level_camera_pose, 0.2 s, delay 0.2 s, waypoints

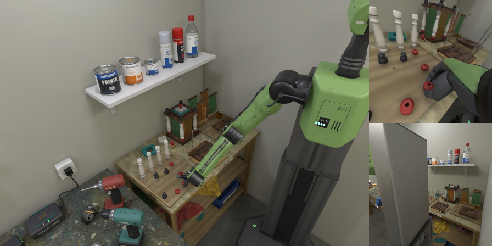R -47 1040 856, -34 94 6, 18 0 98, 19, tips 15 30 124, 24 65 126, 6 63 124, -10 38 58. Base. Camera 1067, -3 58 81, 100 5 0
R488760464466594506518500598019t500500500i500500500m500500500r500500500 B500500500

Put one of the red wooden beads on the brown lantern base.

R488754464466594500499500600004t502514496i499493498m499496499
